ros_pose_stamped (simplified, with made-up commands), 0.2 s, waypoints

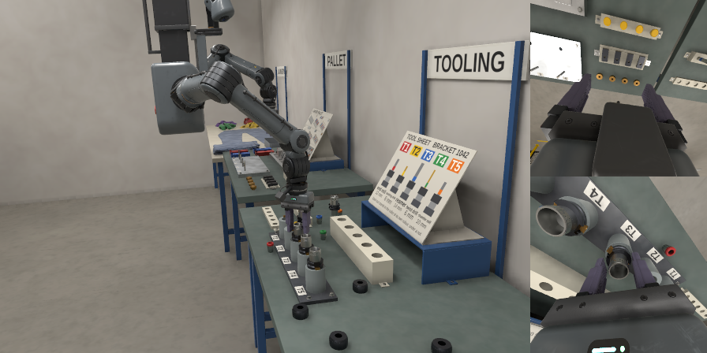R 351 -542 940, 0 0 -100, -79 62 0, 46. L 429 345 1125, 0 0 -100, 0 -100 0, 94. Base. Camera 59 -1796 1446, 15 96 -25, 98 -16 -5
right_pose: {position: {x: 0.3506, y: -0.5422, z: 0.9397}, orientation: {x: 0.438, y: -0.899, z: -0.001, w: 0.001}}
right_gripper: {position: 0.0461}
left_pose: {position: {x: 0.4285, y: 0.3447, z: 1.1250}, orientation: {x: -1.000, y: 0.000, z: 0.000, w: 0.000}}
left_gripper: {position: 0.0940}
base: {forward: 0.0000, left: 0.0000, turn_left: 0.000}

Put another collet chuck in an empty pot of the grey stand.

right_pose: {position: {x: 0.3501, y: -0.5425, z: 0.9557}, orientation: {x: 0.430, y: -0.903, z: 0.003, w: 0.000}}
left_pose: {position: {x: 0.4286, y: 0.3448, z: 1.1250}, orientation: {x: -1.000, y: 0.000, z: 0.000, w: 0.000}}
base: {forward: 0.0002, left: -0.0002, turn_left: 0.000}
